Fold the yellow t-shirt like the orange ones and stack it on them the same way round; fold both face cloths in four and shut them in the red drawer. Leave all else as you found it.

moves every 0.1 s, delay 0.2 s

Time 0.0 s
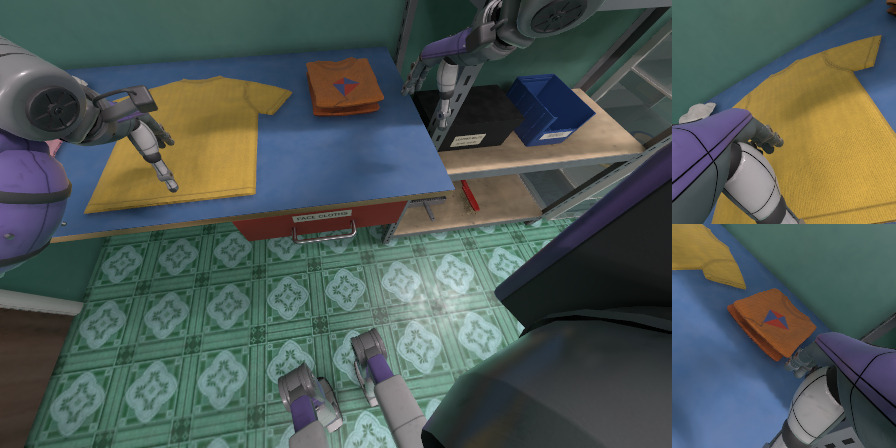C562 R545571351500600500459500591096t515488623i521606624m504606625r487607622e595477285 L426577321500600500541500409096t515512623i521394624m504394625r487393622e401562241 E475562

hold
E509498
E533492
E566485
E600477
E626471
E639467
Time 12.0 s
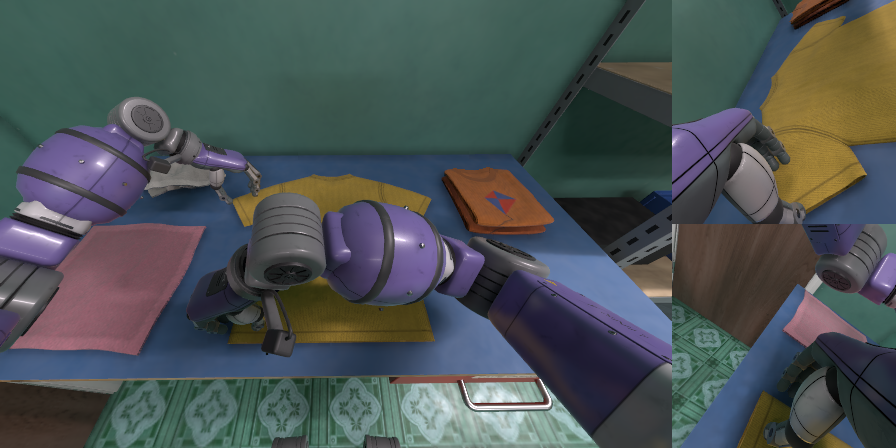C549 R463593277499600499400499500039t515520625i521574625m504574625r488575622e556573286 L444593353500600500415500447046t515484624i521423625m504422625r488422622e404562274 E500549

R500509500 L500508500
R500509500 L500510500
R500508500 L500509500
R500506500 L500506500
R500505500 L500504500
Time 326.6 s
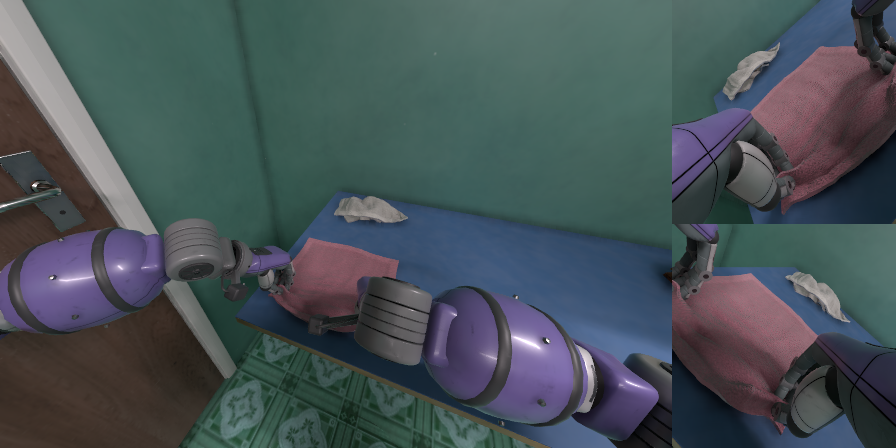C536 R515603311501600504511496599004t517541622i521560625m504562624r487558622e584573265 L471603329502600503440504420000t516456621i521440625m504441624r488443622e389556272 E514536

Rr500498500 Lt500492497i499509497
Rt500511496i499491497
Rm500496499 L500501500
hold
R500502500500500500500
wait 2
R500499500 L500498500
R500496500499500500500 L500495500499500501500
R500493501498500500500 L500492501498500501500
R501490501497500501500e500492505 L501490501498500501500
R501489501497500501500e501491505 L501489502497500502500
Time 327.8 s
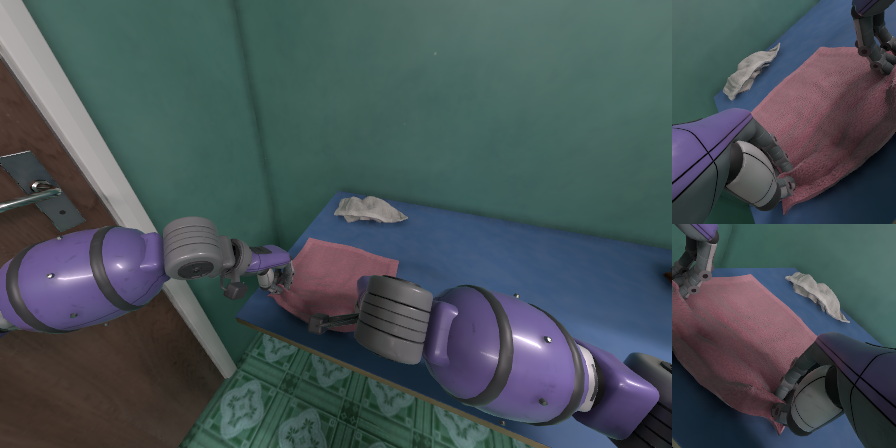C536 R515602311501600503511497599004t516541622i520560625m504561625r487557622e584572265 L470602329501600502440502420000t516456622i521440625m504441624r488444622e389556273 E514536

R501489502496500501500 L501489502496500502500
R501489503495500502500 L501489503496500502500
R502489503495500502500 L501489503496500502500
R502491503496500501500 L502491503496500501500
R501493503497500501500 L501494502496500501500
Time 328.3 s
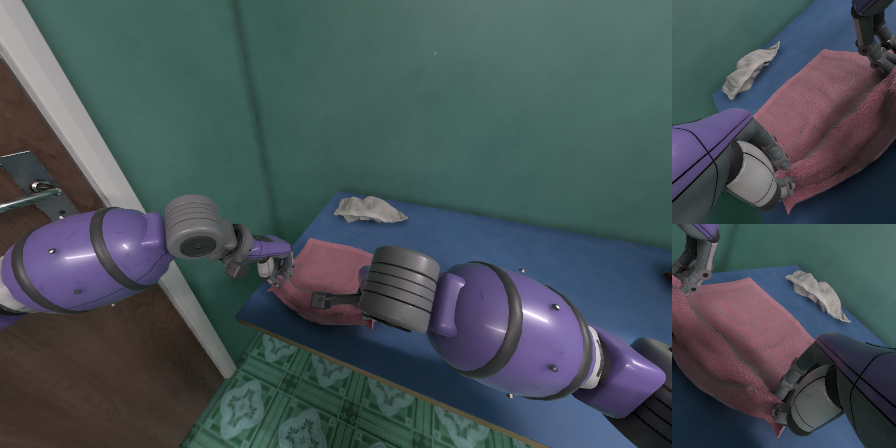C536 R516596311498600495511505599004t516541622i520560625m504561625r487557622e584568267 L471596330498600496440496420000t516456622i521440625m504441624r488444622e392556277 E514536

L501497501
hold
hold
hold
hold
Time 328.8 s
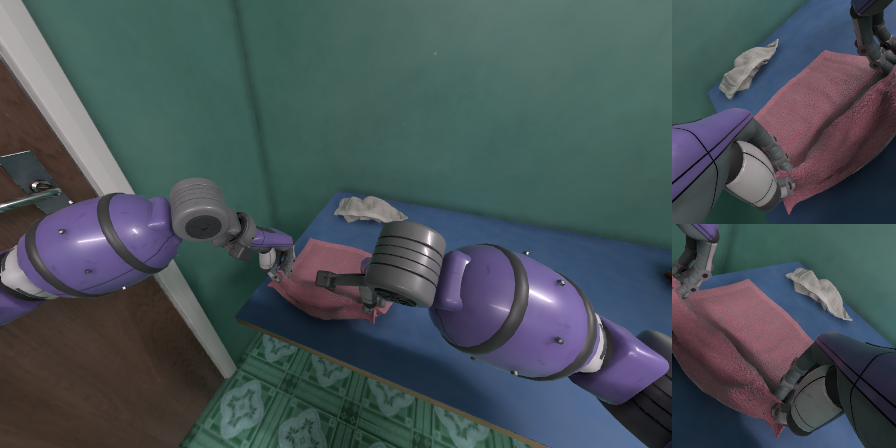C536 R516594312497600492511508599004t516541623i520560625m504561624r487557622e583567268 L471594330497600492440491420000t516456622i521440625m504441624r488444622e393556279 E514536

hold
R501495501499500500500 L500495502
R502489502498500501500 L501489503499500501500
R502483504498500501500e503483506 L502482505498500501500
R502478506497500501500e505473509 L503478505496500501500
R503472506496500501500e506465510 L502473506496500501500
R503468506496500502500e507461509 L502468506496500502500
